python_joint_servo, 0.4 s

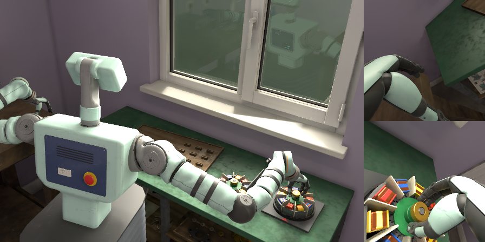R joints -12 68 28 90 69 -79 65, 373 -686 842, -1 0 -100, 62 -79 -1, 36, tips 12 15 104, 20 64 105, 6 64 105. L joints -33 75 55 128 104 -82 43, 356 457 970, 0 0 -100, -100 0 0, 81, tips 13 10 103, 18 -89 104, 3 -90 105. Torso joints 191. Base. Camera -833 -640 1782, 82 29 -49, 34 -94 1
right.servo_j([-0.203, 1.189, 0.495, 1.574, 1.204, -1.379, 1.133])
right.gripper.move(0.036)
right.move_thumb(0.012, 0.015, 0.104)
right.move_index(0.020, 0.064, 0.105)
right.move_middle(0.006, 0.064, 0.105)
left.servo_j([-0.573, 1.308, 0.959, 2.235, 1.812, -1.432, 0.753])
left.gripper.move(0.081)
left.move_thumb(0.013, 0.010, 0.103)
left.move_index(0.018, -0.089, 0.104)
left.move_middle(0.003, -0.090, 0.105)
torso.move(0.191)
base.move(0.000, 0.000, 0.000)

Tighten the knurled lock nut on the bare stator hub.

right.servo_j([-0.107, 1.164, 0.599, 1.244, 1.854, -1.361, -0.220])
right.gripper.move(0.032)
right.move_thumb(0.012, 0.018, 0.104)
right.move_index(0.020, 0.061, 0.105)
right.move_middle(0.006, 0.061, 0.105)
left.servo_j([-0.572, 1.312, 0.960, 2.233, 1.814, -1.433, 0.755])
torso.move(0.190)
